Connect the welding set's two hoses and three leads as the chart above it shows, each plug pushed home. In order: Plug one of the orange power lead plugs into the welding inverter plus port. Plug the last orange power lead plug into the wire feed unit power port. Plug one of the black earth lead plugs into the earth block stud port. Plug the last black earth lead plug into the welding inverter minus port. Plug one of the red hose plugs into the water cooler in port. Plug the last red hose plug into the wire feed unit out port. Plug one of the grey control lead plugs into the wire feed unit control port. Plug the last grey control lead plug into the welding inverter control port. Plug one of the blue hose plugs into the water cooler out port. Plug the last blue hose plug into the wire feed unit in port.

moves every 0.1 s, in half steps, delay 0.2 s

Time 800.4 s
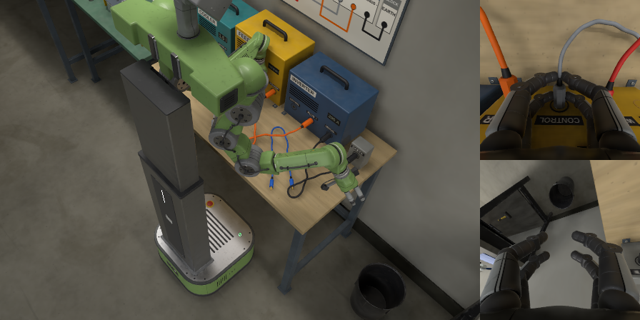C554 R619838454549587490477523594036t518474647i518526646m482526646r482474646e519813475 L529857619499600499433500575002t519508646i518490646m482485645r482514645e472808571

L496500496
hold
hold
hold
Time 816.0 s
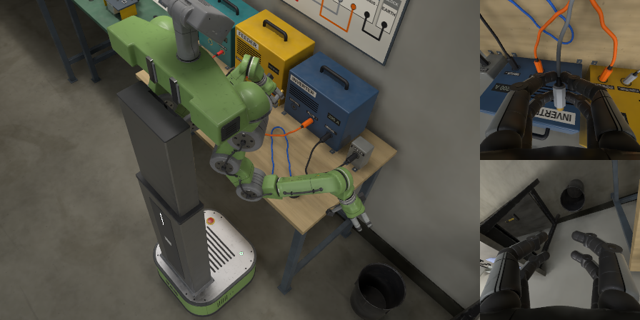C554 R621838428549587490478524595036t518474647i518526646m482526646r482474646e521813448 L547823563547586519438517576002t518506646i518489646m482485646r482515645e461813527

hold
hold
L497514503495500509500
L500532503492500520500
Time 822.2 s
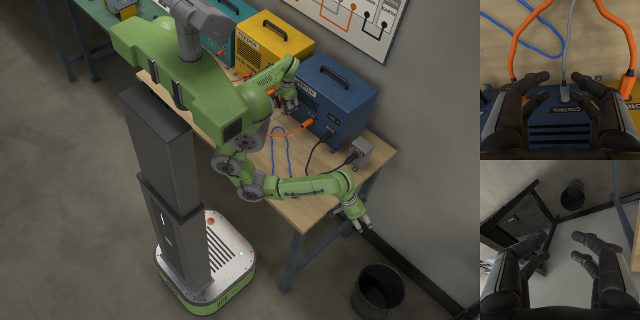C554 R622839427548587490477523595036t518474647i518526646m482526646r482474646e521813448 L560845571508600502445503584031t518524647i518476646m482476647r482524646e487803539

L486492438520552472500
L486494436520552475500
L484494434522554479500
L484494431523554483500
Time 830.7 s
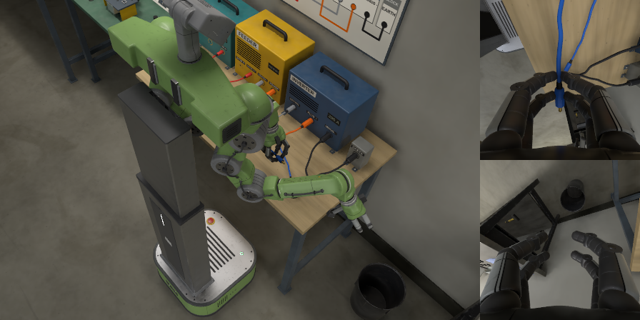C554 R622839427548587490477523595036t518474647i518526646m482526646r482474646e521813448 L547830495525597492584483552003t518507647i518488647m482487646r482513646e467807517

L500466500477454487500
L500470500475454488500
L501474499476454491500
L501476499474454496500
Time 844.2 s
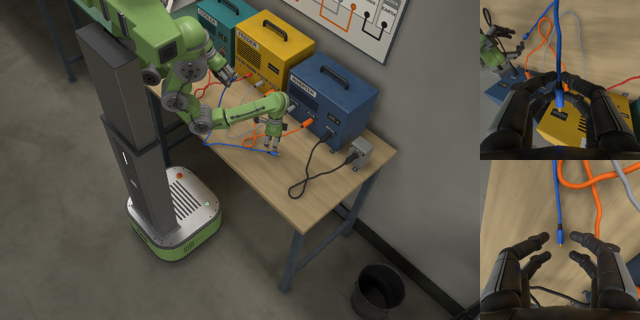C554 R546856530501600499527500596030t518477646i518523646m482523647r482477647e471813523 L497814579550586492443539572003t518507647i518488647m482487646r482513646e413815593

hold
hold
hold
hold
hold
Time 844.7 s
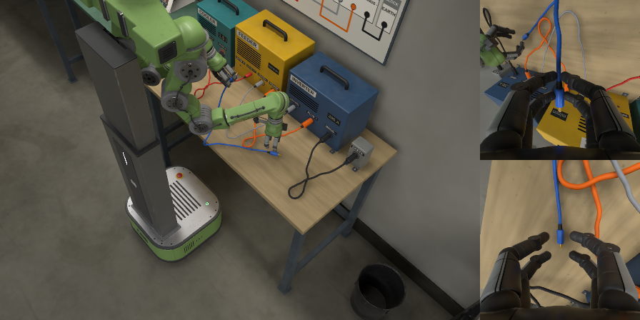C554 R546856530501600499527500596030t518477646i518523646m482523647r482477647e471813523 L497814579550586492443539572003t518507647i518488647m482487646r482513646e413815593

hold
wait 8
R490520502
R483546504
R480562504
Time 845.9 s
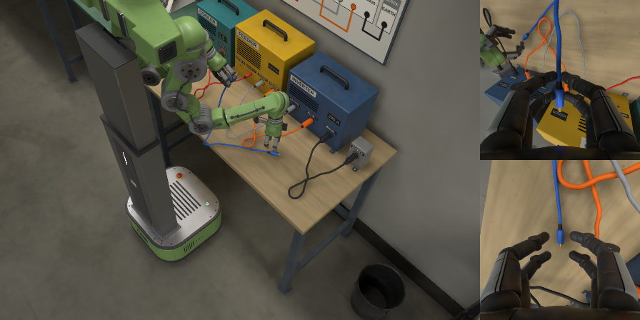C554 R546856530501600499527500596030t518477646i518523646m482523647r482477647e471813523 L497814579550586492443539572003t518507647i518488647m482487646r482513646e413815593

R483564504
R490556502
R494542500
R497522500
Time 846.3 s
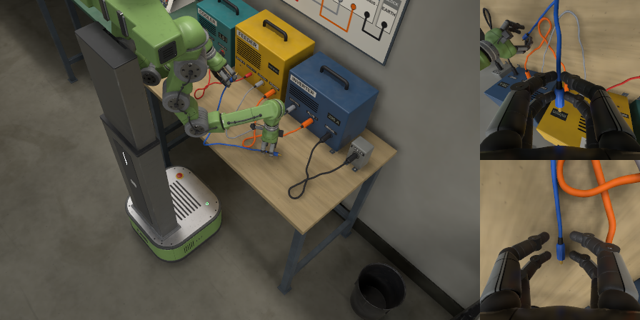C554 R543869530501600499527500596030t518477646i518523646m482523647r482477647e466816523 L497814579550586492443539572003t518507647i518488647m482487646r482513646e413815593

hold
hold
Rm500501500
Ri500501501
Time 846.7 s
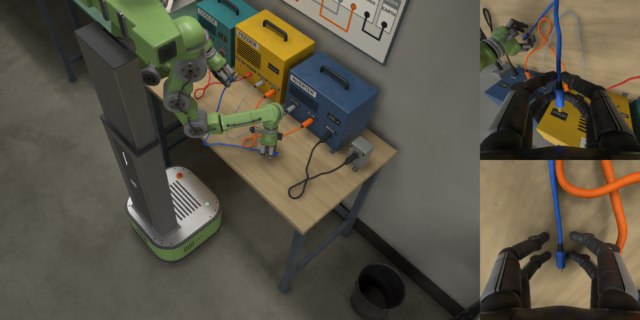C554 R543873531501600500527500596030t518477646i518523646m482523646r482477647e466817523 L497814579550586492443539572003t518507647i518488647m482487646r482513646e413815593

hold
Rt501500501
hold
Ri500502501
hold
hold
Ri500502501
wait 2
Rt499500500
Ri500503501
hold
Rt500504500i500498501m500497500r500503500
Rt500506500i500495500m500495500r500505500
hold
Rt500506500i500494500m500495500r500505500
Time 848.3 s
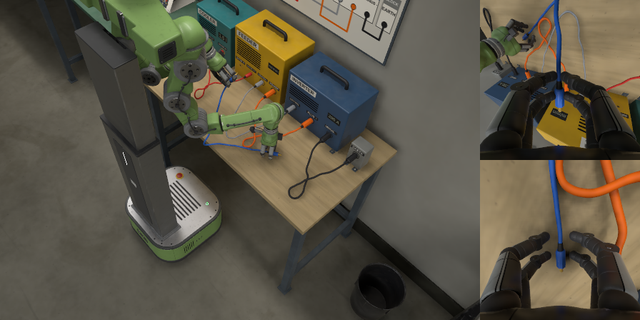C554 R543872531501600500527500596029t518477647i518523647m482523646r482477647e466817523 L497814579550586492443539572003t518507647i518488647m482487646r482513646e413815593

Rt500506500m500495500r500505500
Ri500495500m500495500r500505500
Rt500506500i500495500m500495500r500505500
Rt500506500i500495500m500499500r500501500
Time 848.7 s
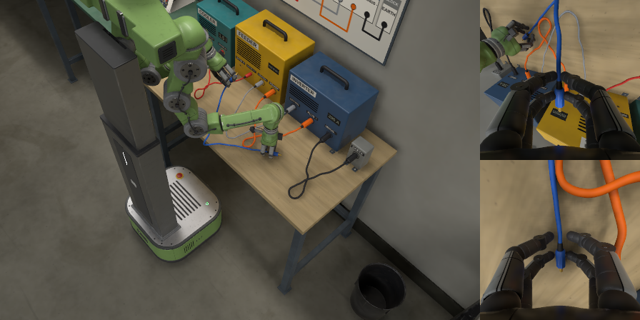C554 R543872531501600500527500596017t518485647i518518647m482517647r482483647e466817523 L497814579550586492443539572003t518507647i518488647m482487646r482513646e413815593

Rt500506500i500495500m500500499
Rt500506500i500495500
Rt500506500i500494500
Rt500507499i500493499
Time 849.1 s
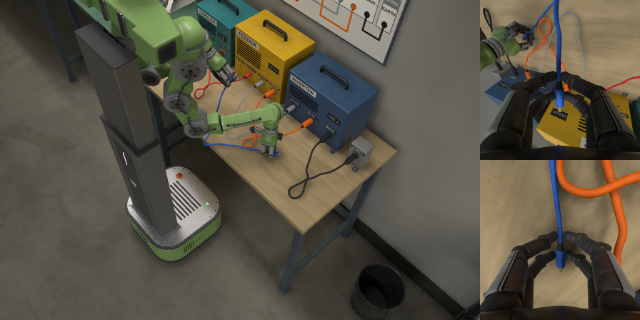C554 R543872530501600499527500596006t518491647i518512647m482516647r482485647e466817523 L497814579550586492443539572003t518507647i518488647m482487646r482513646e413815593

Rt500509499i500492499m500500501
Rt500512495i500486494m500490497r500512496
Rt500524486i500469482m500472486r500529485
Rt500535477i500455468m500459474r500541473
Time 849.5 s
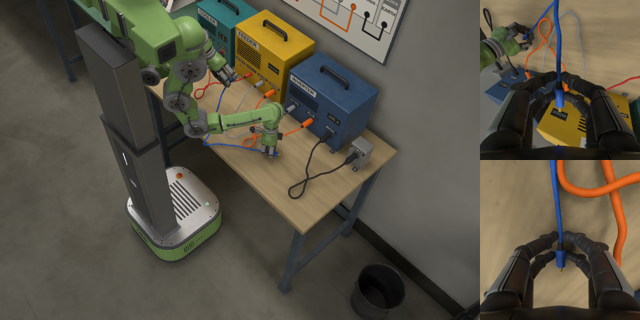C554 R543872530501600499527500596004t518492649i518512649m482517647r482485647e466817523 L497814579550586492443539572003t518507647i518488647m482487646r482513646e413815593

Rt500536475i500453465m500457471r500543470
Rr500542471
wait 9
Rt500535476i500454466m500458472r500541471
Rt500525484i500465478m500468482r500531482
Rt500503494i500490493m500490495r500508495
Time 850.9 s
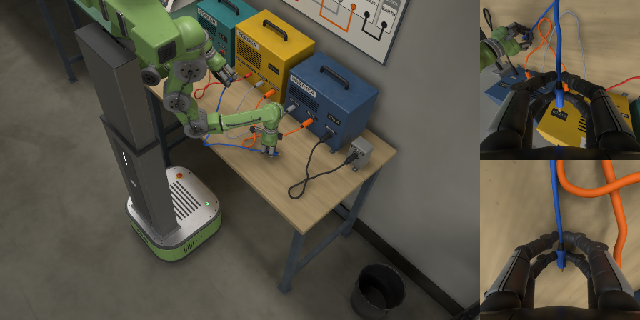C554 R543872530501600499527500596002t518492648i518511647m482514646r482489646e466817523 L497814579550586492443539572003t518507647i518488647m482487646r482513646e413815593

Rt500487498i500510498m500507500r500491500
Rt500485499i500514500m500510501r500488501
Rt500485501i500516502m500510502r500488502
Rt500489501i500510501m500507501r500493501
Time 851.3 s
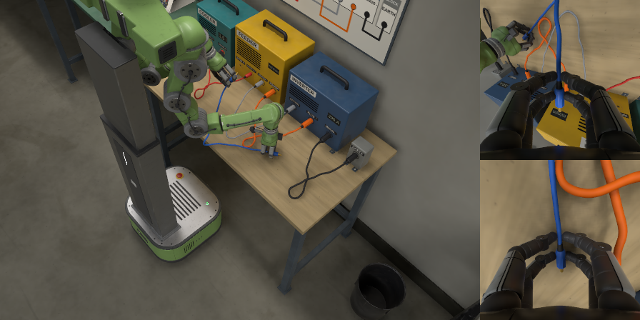C554 R543873531501600499527500596011t518486645i518513645m482517645r482484645e466817523 L497814579550586492443539572003t518507647i518488647m482487646r482513646e413815593

Ri500507501m500505501r500498500
Ri500502500m500501500r500501499
Rt500506499i500492499m500492498r500508498
Rt500514497i500482495m500482494r500517495
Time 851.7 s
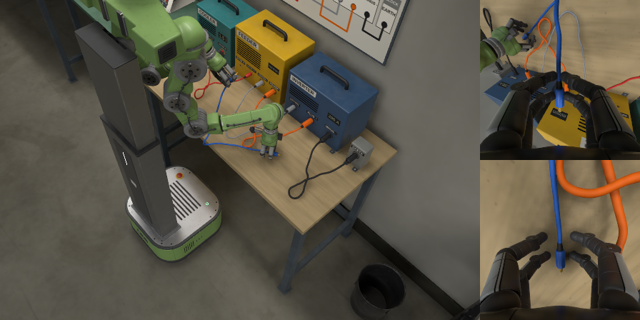C554 R543873530502600500527500596035t518473646i518524646m482524646r482476646e465817523 L497814579550586492443539572003t518507647i518488647m482487646r482513646e413815593

Rt500520494i500473490m500473489r500525490
Ri500481492m500481492r500519492
Rt500490503i500516505m500512503r500490503
Rt500487504i500521506m500514504r500488504
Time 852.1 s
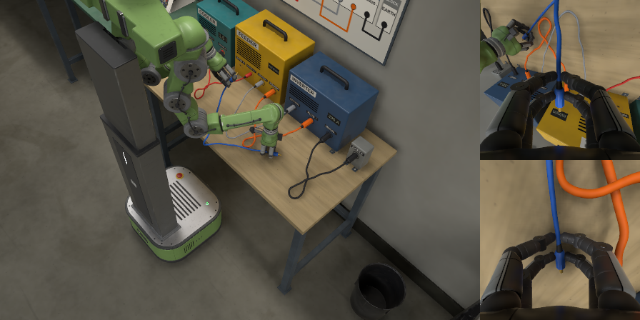C554 R543873531501600499527500596004t518487643i518507641m482513643r482485644e465817523 L497814579550586492443539572003t518507647i518488647m482487646r482513646e413815593

Rt500487504i500522506m500515504r500487504
Rt500494502i500511502m500507502
Rt500499501r500495501
Rt500502500
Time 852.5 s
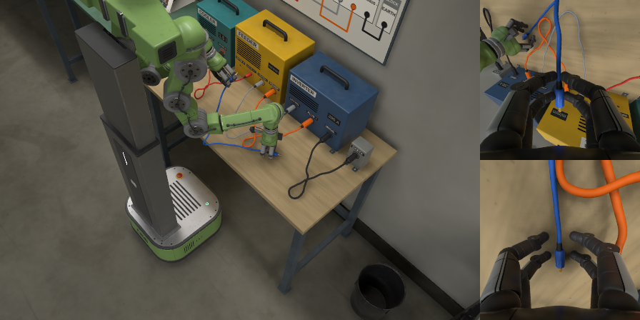C554 R543872531502600500527500596033t518475647i518524647m482526647r482475647e465817523 L497814579550586492443539572003t518507647i518488647m482487646r482513646e413815593

R497498500i500502501m500499500
R497482500t500502499r500499500
R499462499i500500501m500498500
R499444499i500497499m500498499r500503499
R497440500i500496499m500498499r500504499
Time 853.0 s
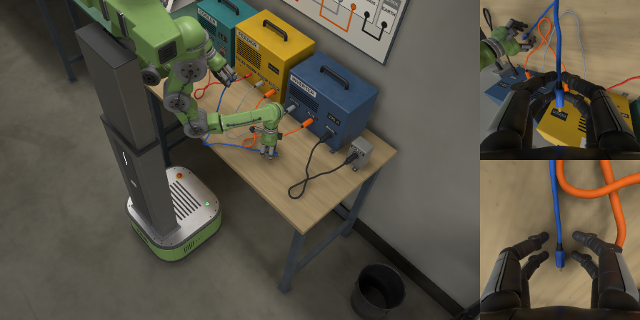C554 R543871531501600500527500596036t518476647i518528647m482526647r482473648e465817523 L497814579550586492443539572003t518507647i518488647m482487646r482513646e413815593

R497448500
R497462500i500498500
hold
hold
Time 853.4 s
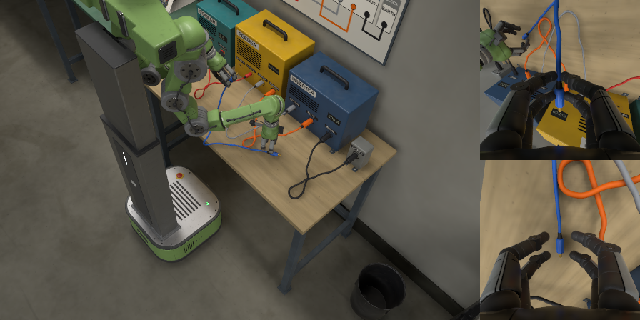C554 R542860530502600500527500596032t518477646i518525647m482524646r482476647e467815523 L497814579550586492443539572003t518507647i518488647m482487646r482513646e413815593

hold
R499498501
hold
R497498500
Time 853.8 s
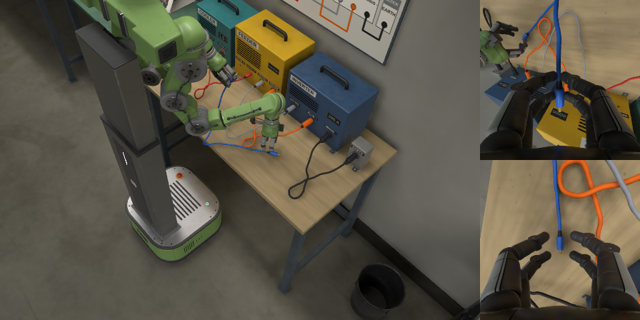C554 R543858530501600499527500596031t518477646i518524647m482524646r482476647e467814523 L497814579550586492443539572003t518507647i518489647m482487646r482513646e413815593

hold
hold
hold
hold
hold
hold
Li500545468
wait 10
R497520500
R497542497
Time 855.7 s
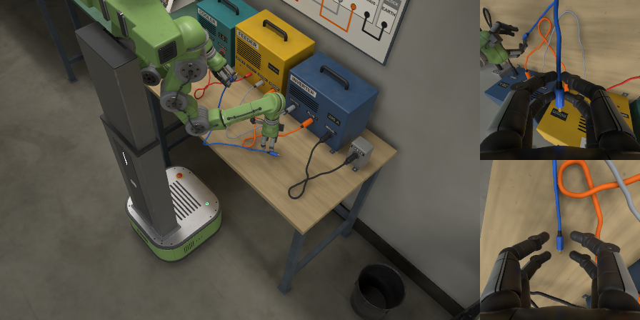C554 R543858531501600499527500596031t518477646i518524647m482524646r482477647e467814523 L497814579550586492443539572003t518508648i518489647m482487646r482513646e413815593

R497556497
R497556497
R496546499
R497534500
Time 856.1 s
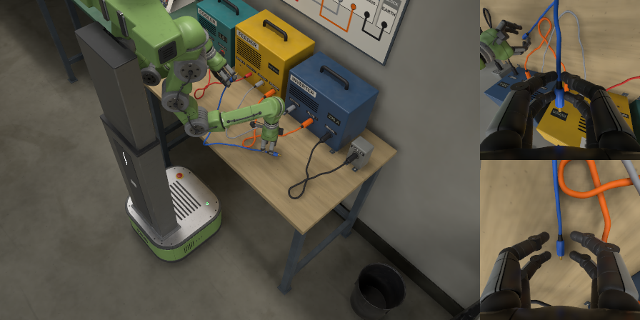C554 R543865530501600499527500596031t518477646i518524647m482524646r482477647e466816523 L497814579550586492443539572003t518508648i518489647m482487646r482513646e413815593

R497518500
hold
hold
hold
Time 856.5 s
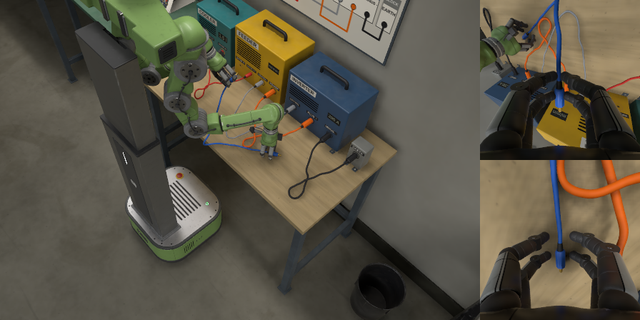C554 R542873530501600500527500596030t518477646i518523646m482524646r482477646e465817523 L497814579550586492443539572003t518508648i518489647m482487646r482513646e413815593

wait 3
Rt500500501
hold
Ri500501501
hold
hold
Rt500499500
hold
hold
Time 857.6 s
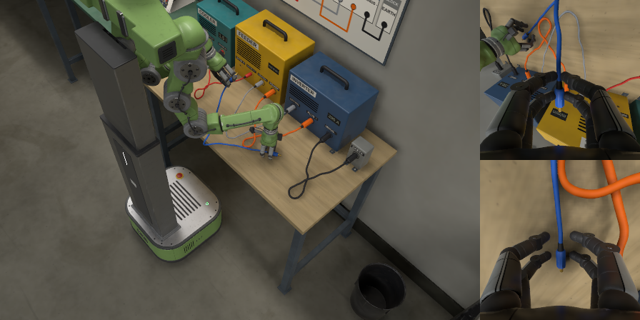C554 R542873530501600500527500596030t518477647i518523646m482524646r482477646e465817523 L497814579550586492443539572003t518508648i518489647m482487646r482513646e413815593

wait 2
Rt500502500i500498500m500498500r500502500
Rt500505500i500495500m500495500r500505500
hold
Rt500505500m500495500r500505500
Rt500505500i500495500m500495500r500505500
Rt500505500r500505500
Rt500506500i500495500m500495500r500505500
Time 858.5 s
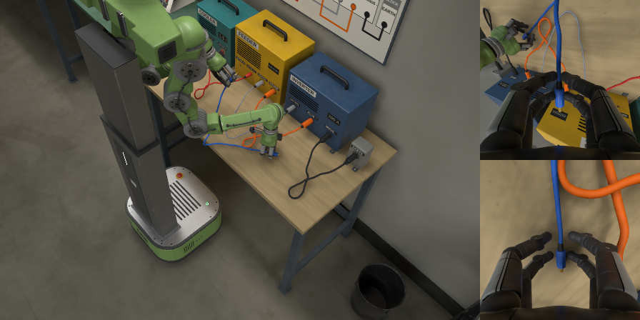C554 R542873530501600500527500596023t518480647i518520646m482519646r482482646e465817523 L497814579550586492443539572003t518508648i518489647m482487646r482513646e413815593

Rt500506500i500495500m500500501r500502500
Rt500506500i500495500m500500499r500499500
Rt500506499i500495500m500500499
Rt500506499i500495500
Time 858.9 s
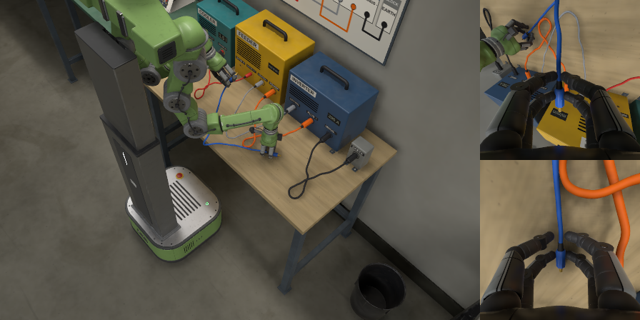C554 R542872530501600499527501596013t518485647i518514646m482516647r482485647e465817523 L497814579550586492443539572003t518508648i518489647m482487646r482513646e413815593

Rt500506500i500495500r500501500
Rt500505500i500495500m500501500
Rt500506500i500494500
Rt500507499i500498499
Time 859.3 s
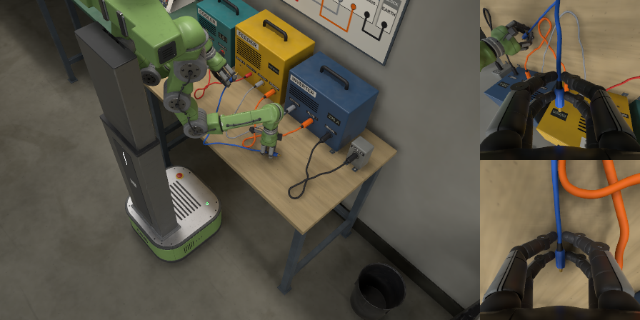C554 R542872530501600499527500596005t518489647i518510647m482516646r482484647e465817523 L497814579550586492443539572003t518508648i518489647m482487646r482513646e413815593

Rt500510496i500488495m500490497r500511496
Rt500522488i500471484m500473488r500528486
Rt500531480i500457470m500460476r500540474
Rt500534477i500455466m500459472r500542470
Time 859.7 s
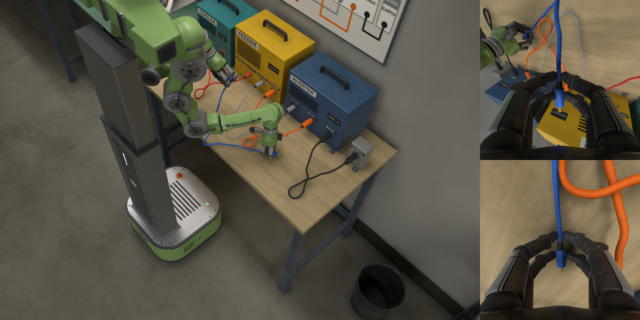C554 R542872530501600499527500596004t518491648i518511648m482516646r482486647e466817523 L497814579550586492443539572003t518508648i518489646m482487646r482513646e413815593

Rm500459473r500542471
hold
Rt500533478i500456467
hold
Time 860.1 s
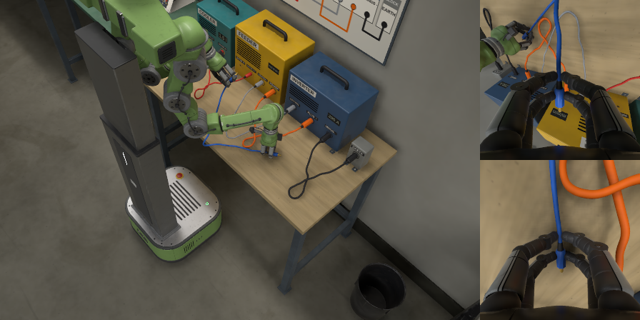C554 R542872530501600499526501596002t518491647i518510647m482514645r482488646e465817523 L497814579550586492443539572003t518508648i518489646m482487646r482513646e413815593

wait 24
R497476503 L496490507
R497446503 L492486514
R500412503500498500500 L482504535504500501500
R499396504501494501500 L468528555508498500500
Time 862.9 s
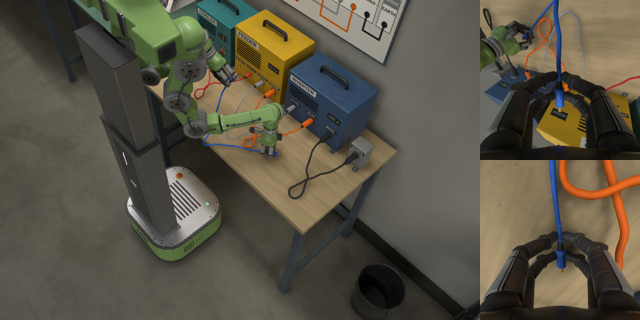C554 R542871530501600499527501596002t518491647i518510647m482514645r482488646e465817523 L497813580550586492443539572003t518508648i518489646m482487646r482513646e413814593

R505386513501490501500e530450503 L459530574510496501500e463514507
R521386522499488501500 L458520584511496502500
R565392538499484501500 L462510588514496505500
R607400555501480501500 L468508588516496506500
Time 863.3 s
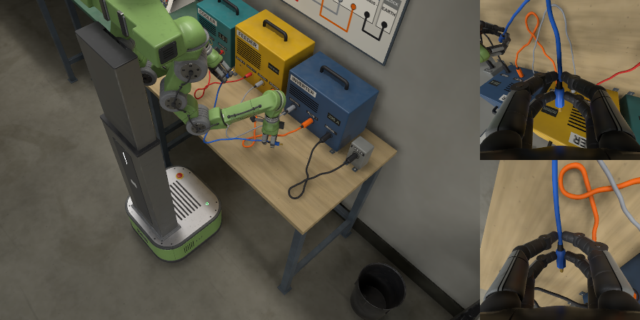C554 R543852531501600500523500597002t518491647i518510647m482514645r482488646e469811523 L492817590549587497442536573003t518508648i518489646m482487646r482513646e407816595

R603404574501474501500 L471502590514496508500
R569410591503470500500 L473500594513496509500
R511424603507468495500 L470500597513498512500
R462440612511466488500 L470498600511498515500
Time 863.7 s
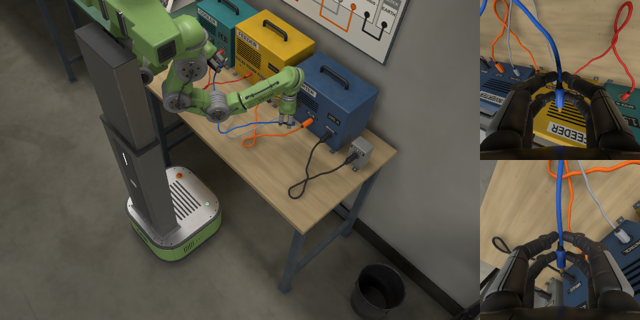C554 R560831542500600500509500600002t518491647i518510647m482514645r482488646e489796528 L485818609546588506439527575003t518508648i518489646m482487646r482513646e402816596

R424462612512468487500 L473498603505498518500
R407478610510470493500 L479498608501498523500
R405490603506470500500 L480498610498498528500
R410498597501472501500 L479500608493498531500
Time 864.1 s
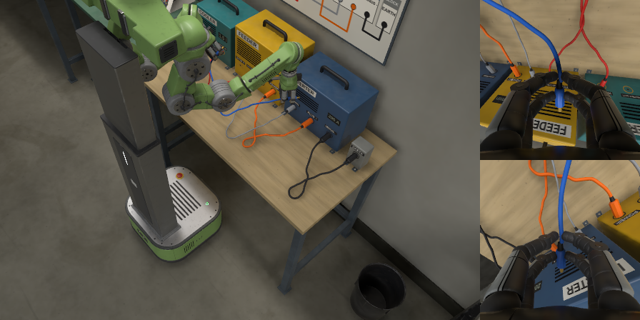C554 R556818564505600506486495599002t518491647i518510647m482514645r482488646e489789533 L480818629537592511436516575003t518508648i518489646m482487646r482513646e405812598

R412502593507472493500 L467508600489500533500
R410504591518472481500 L454516594487500532500
R407506577527474473500 L444526579490500526500e507432528
R402508559536476470500e431564445 L442534566495500517500e498464520
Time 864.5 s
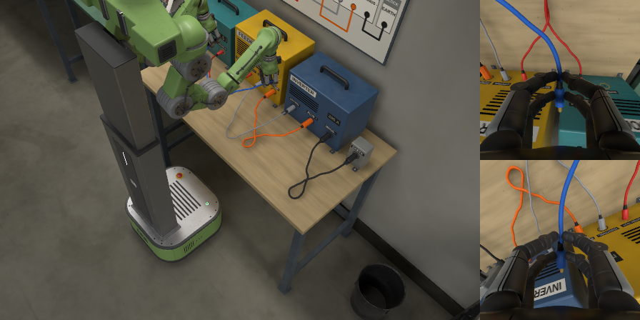C554 R538817585507599509466493594003t519491647i518510647m482514645r482488646e481791535 L474819652516599505433507574002t518508648i518489646m482487646r482513646e413797606

R396512545536478476500 L441546555500500511500
R393518540528478488500 L440554551
R401530542515480498500 L442566545
R422544558506482503500 L445572542
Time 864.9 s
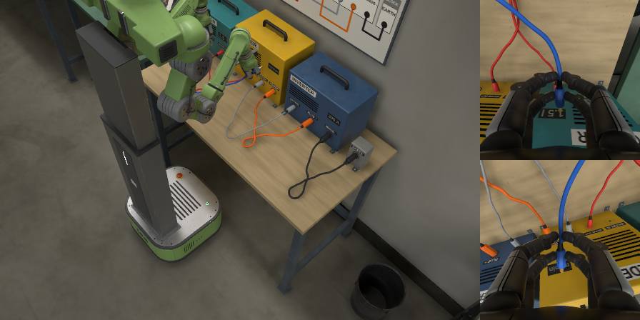C554 R519819600522592532448483584003t519491647i518510647m482514645r482488646e469804526 L462826667502600499433502574002t518508648i518490646m482487646r482513646e413788612

R438554573497484506500 L455576540503500500500
R449564578489486509500 L469578539
R455568578485488511500 L490574540
R461568575482488511500 L514568538503500500500
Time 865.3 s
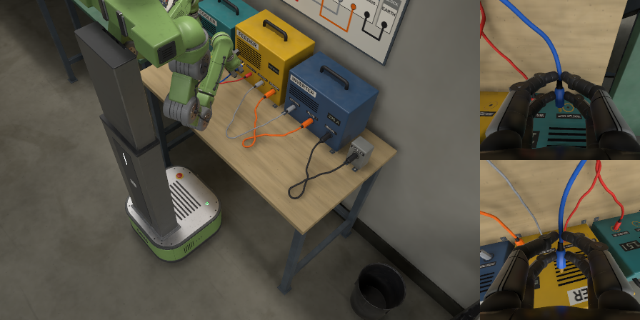C554 R501827611518590539438480576003t519491647i518510647m482514645r482488646e467809525 L451841675501600500433501574002t518508648i518490646m482487646r482513646e410797613

R466560564483490509500 L528552534
R475546548488494508500 L535530530
R484530529493496507500 L529510521
hold
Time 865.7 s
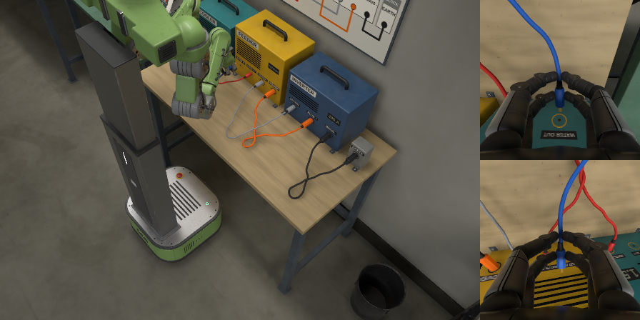C554 R493841627509595528434485573002t519491647i518510647m482514645r482488646e470809539 L452855684501600500433501574002t518508648i518490646m482487646r482513646e413802618

R499504499
hold
R500498497 L500496497
hold
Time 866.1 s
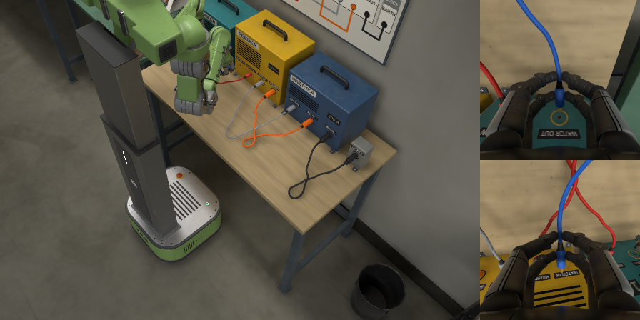C554 R491845631506597525433485573003t519491647i518510647m482514645r482488646e471809543 L456857687501600501433500574002t518508648i518490646m482487646r482513646e415802621

hold
hold
hold
hold
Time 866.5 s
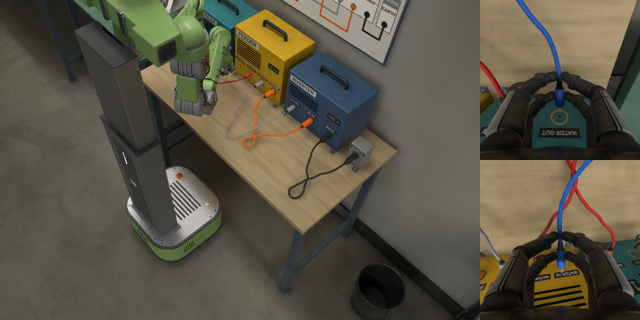C554 R491845631506597525433485573003t519491647i518510647m482514645r482488646e471809544 L456857687501600501433500574002t518508648i518490646m482487646r482513646e415802621

hold
R500498494 L500498494
hold
hold
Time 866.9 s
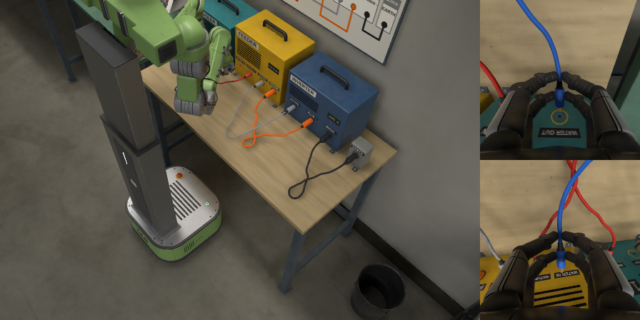C554 R491845631506597525433485573003t519491647i518510647m482514645r482488646e471809544 L456857687501600501433500574002t518508648i518490646m482487646r482513646e415802621

hold
L507496507497506503500
L513496515495508506500
L515494516495506506500
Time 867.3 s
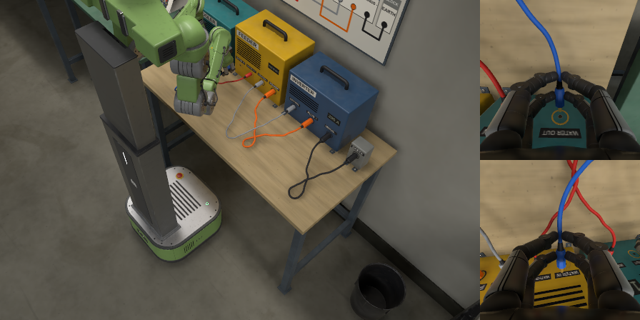C554 R491845631506597525433485573003t519491647i518510647m482514645r482488646e471809543 L456857687501600501433500574002t518508648i518490646m482487646r482513646e415802621

R501500499 L513498509
L510498507
L509498505
L506496503
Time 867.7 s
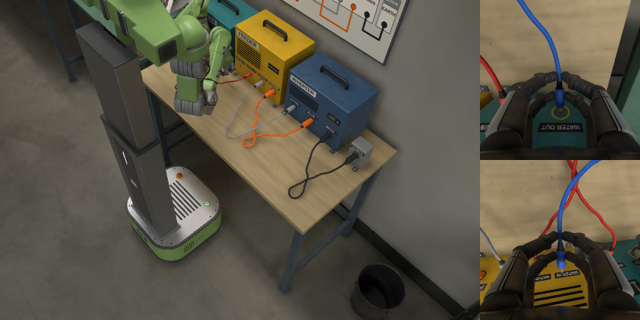C554 R491845631506597525433485573003t519491647i518510647m482514645r482488646e471809543 L459856690498600497436501576002t518508648i518490646m482487646r482513646e419799626

hold
hold
hold
L503494500
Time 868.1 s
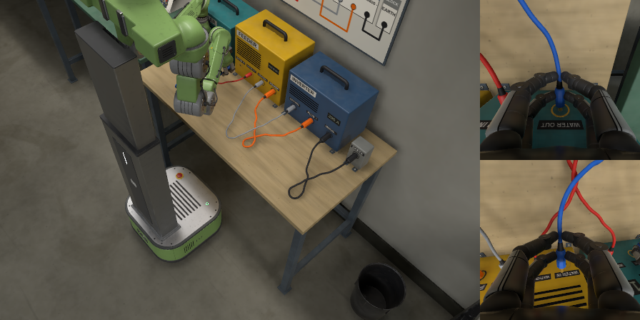C554 R491845630506597525433485572003t519491647i518510647m482514645r482488646e471809543 L460856691498600497435501576002t518508648i518490646m482487646r482513646e420799627

L506492503
L510492507
L515492511
L518494513
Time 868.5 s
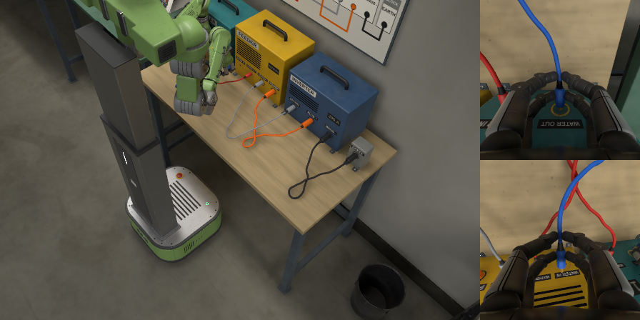C554 R491845631506597525433485573003t519491647i518510647m482514645r482488646e471809543 L460856691498600497435501576002t518508648i518490646m482487646r482513646e420799628

L518494513
L516492512504502498500
L513492509
L506494503
